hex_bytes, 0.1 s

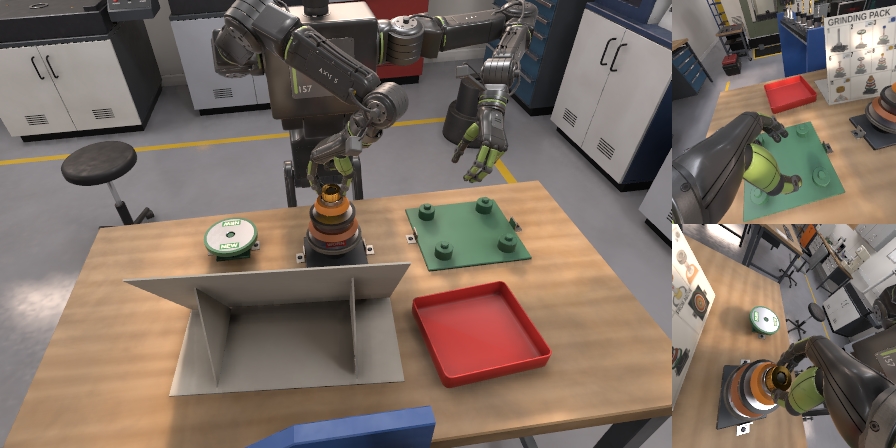R -31 531 721, 0 100 1, -92 0 39, 31, tips 14 24 124, 24 71 125, 6 70 125, -10 41 58, -21 40 53. L 270 563 832, -46 88 -10, -21 -1 98, 62, tips 15 -8 125, 24 -85 125, 6 -85 125, -10 -40 66, -21 -39 60. Base. Camera 723, -3 66 75, 100 4 0

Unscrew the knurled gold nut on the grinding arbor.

80B81380A7FD800772D3C7F67E481A80B80D80D7FA81A8117F48087ED7FA80F7F38008008008008008005B9800800800800800800800800800800800800800800800800800800
